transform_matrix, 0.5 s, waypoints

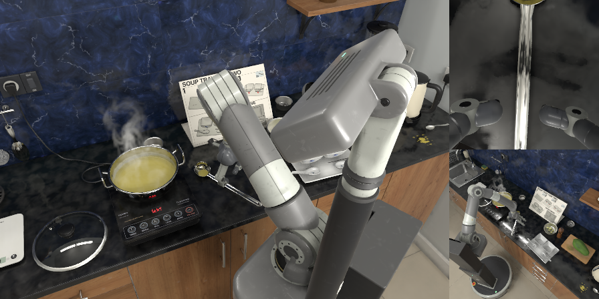R 504 -241 69, 0 0 -100, 8 -100 0, 38, tips 0 -35 161, 30 123 159, 0 26 160, -30 121 160. Base. Camera -147 517 1086, 50 -56 -66, -75 -66 -1
matrix: 0.997 0.081 -0.002 0.504 0.081 -0.997 0.001 -0.241 -0.002 -0.001 -1.000 0.069; gripper: 0.038; thumb: 0.000 -0.035 0.161; index: 0.030 0.123 0.159; middle: 0.000 0.026 0.160; ring: -0.030 0.121 0.160
base: 0.000 0.000 0.000

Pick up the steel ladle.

matrix: 0.997 0.077 -0.001 0.504 0.077 -0.997 0.002 -0.241 -0.001 -0.002 -1.000 0.062; gripper: 0.034; thumb: 0.000 -0.030 0.158; index: 0.030 0.125 0.157; middle: 0.000 0.028 0.160; ring: -0.030 0.126 0.157
